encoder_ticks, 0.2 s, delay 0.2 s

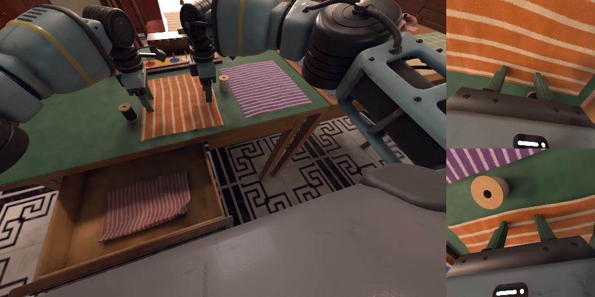R joints 135 9 -105 50 -75 84 -48, 678 -100 793, 1 1 -100, -100 5 -1, 55. L joints 128 7 -90 45 91 -91 -54, 686 98 793, 0 0 -100, -100 4 0, 55. Torso joints 247. Base. Camera 228 -21 1132, 52 -16 -84, -30 -96 0
3581,2148,852,2618,1197,3006,1506,55,3509,2127,1024,2557,3083,1011,1430,55,247,0,0,2048

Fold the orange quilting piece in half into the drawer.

3577,2145,853,2611,1198,3006,1502,45,3505,2124,1024,2551,3082,1011,1423,45,246,0,0,2048
